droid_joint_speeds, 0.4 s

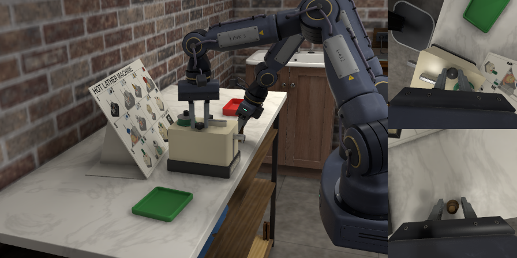R joints -23 29 -32 120 -29 9 27, 476 -249 35, 41 -4 -91, -11 -99 0, 42. L joints -61 63 -73 76 39 79 104, 515 35 153, 0 0 -100, 94 34 0, 26. Torso joints 510. Base. Camera 132 1123 555, 32 -88 -34, -94 -34 -3

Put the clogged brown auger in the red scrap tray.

[-0.03, 0.03, -0.04, 0.02, 0.00, -0.07, 0.02, 0.98, 0.13, -0.25, 0.46, 0.00, -0.44, -0.18, -1.98, 0.82, 0.003, 0.000, 0.000, 0.000]
